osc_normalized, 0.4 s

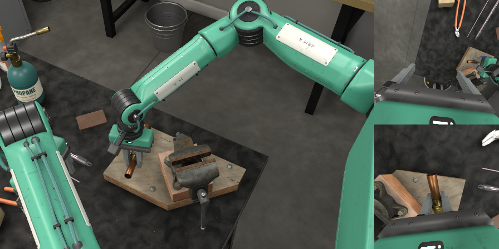R 673 -107 85, -4 14 -99, 99 14 -2, 22. L 700 169 368, 0 0 -100, 0 -100 0, 110. Camera 334 481 1116, 18 -59 -79, -95 -31 1

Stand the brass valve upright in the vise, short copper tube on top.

[-0.123, 0.087, 0.388, 0.407, 0.113, 0.067, 1.00, 0.000, 0.000, 0.000, 0.000, 0.000, 0.000, -1.00]
